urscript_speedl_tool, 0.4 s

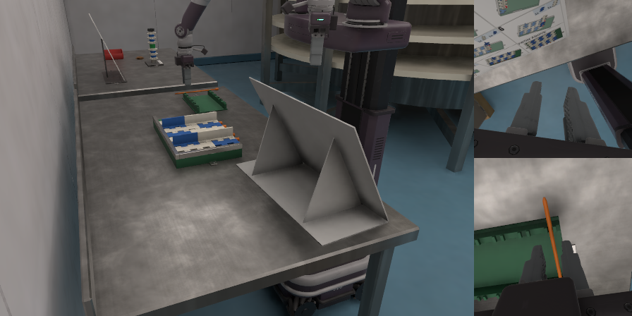R -228 438 1672, 0 100 0, -38 1 92, 23. L 215 208 1033, 0 100 1, 13 -1 99, 30. Base. Camera 520, 0 44 90, 100 0 0

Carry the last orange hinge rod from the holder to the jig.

speedl(in_tool([-0.032, 0.001, 0.104, 0.01, -0.01, 0.02]), a=5) # right
rq_move(193) # right
speedl(in_tool([0.000, 0.000, 0.000, 0.00, 0.00, 0.00]), a=5) # left
rq_move(174) # left
set_base([0.000, 0.000, 0.000])
